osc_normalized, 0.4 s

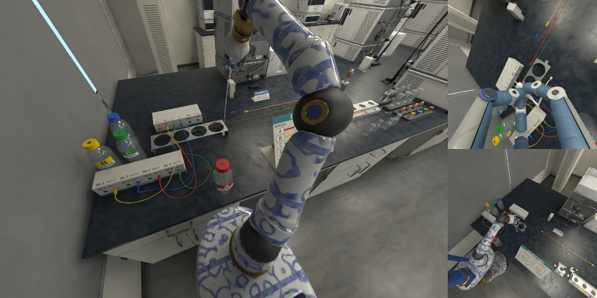R 620 -127 486, 61 -1 -79, -79 2 -61, 0, tips 0 -2 138, 10 3 144, -10 3 143. Base. Camera 13 123 717, 62 -23 -75, -35 -94 0

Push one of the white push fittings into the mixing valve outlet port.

[-0.011, -0.002, -0.005, -0.014, 0.002, 0.018, 0.67, 0.000, 0.000, 0.000, 0.000, 0.000, 0.000, 0.000, 0.000, 0.000, 0.000, 0.000, 0.000]
